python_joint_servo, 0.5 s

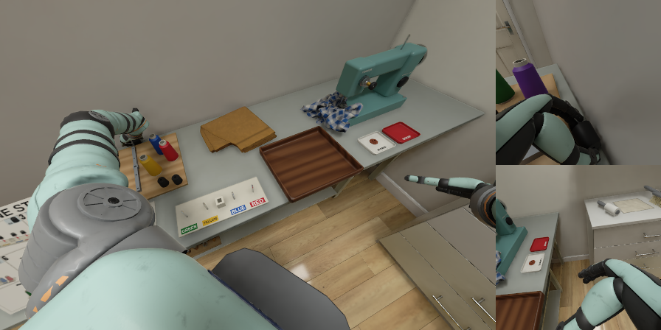R joints 79 76 -65 139 -158 98 -44, 470 -167 235, 45 59 -67, 49 -79 -36, 81, tips 13 -10 103, 18 89 104, 3 90 105. L joints 48 83 -98 42 -112 52 -41, 309 849 26, 35 42 -84, 83 -56 7, 44, tips 13 -11 104, 18 -68 106, 4 -68 106. Torso joints 231. Base. Head 32 47. Camera 132 44 566, 47 36 -81, 52 -85 -7
right.servo_j([1.371, 1.319, -1.138, 2.425, -2.765, 1.706, -0.764])
right.gripper.move(0.081)
right.move_thumb(0.013, -0.010, 0.103)
right.move_index(0.018, 0.089, 0.104)
right.move_middle(0.003, 0.090, 0.105)
left.servo_j([0.835, 1.448, -1.711, 0.731, -1.951, 0.906, -0.723])
left.gripper.move(0.044)
left.move_thumb(0.013, -0.011, 0.104)
left.move_index(0.018, -0.068, 0.106)
left.move_middle(0.004, -0.068, 0.106)
torso.move(0.231)
base.move(0.000, 0.000, 0.000)
head.move(0.558, 0.819)

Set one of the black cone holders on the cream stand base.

right.servo_j([1.370, 1.319, -1.138, 2.425, -2.766, 1.705, -0.764])
left.servo_j([0.821, 1.414, -1.703, 0.673, -1.929, 0.898, -0.748])
left.gripper.move(0.045)
left.move_thumb(0.013, -0.010, 0.104)
